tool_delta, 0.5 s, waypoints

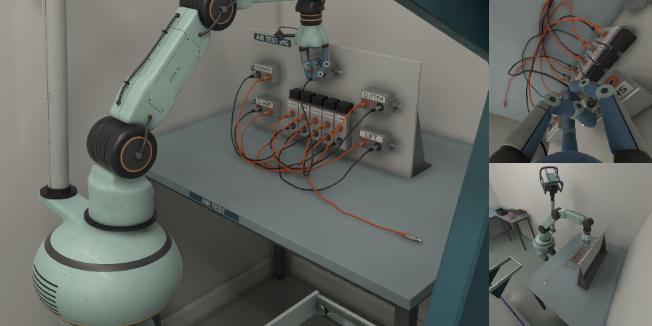R 168 521 1655, 2 100 2, 71 -2 71, 14, tips 0 28 101, 9 1 143, -9 1 143. Base. Camera 778, -2 43 90, 100 4 0

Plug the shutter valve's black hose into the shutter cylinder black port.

R497508504499500500486t500500500i487498493m513499493 B500500500
